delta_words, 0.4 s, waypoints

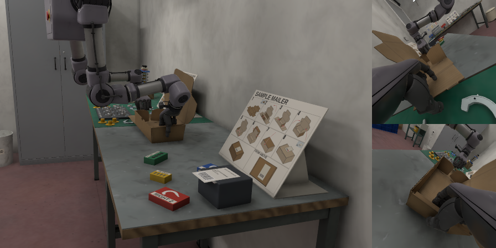R -79 377 1435, 1 100 1, -46 -1 89, 19, tips 17 31 124, 22 66 125, 5 64 126, -11 40 55, -27 38 60. L -233 370 1777, 13 96 -27, -43 29 85, 35, tips 12 -12 124, 24 -82 125, 5 -44 74, -11 -40 66, -27 -38 59. Base. Camera 420, 1 23 97, 100 -3 0

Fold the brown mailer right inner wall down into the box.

R left 4 down 6 near 2 tipleft 1 open 13t499493501i500505500m500506500r500501512l500500500 L left 1 down 1 near 1t500500500i500500500m500500500r500500500l500500500
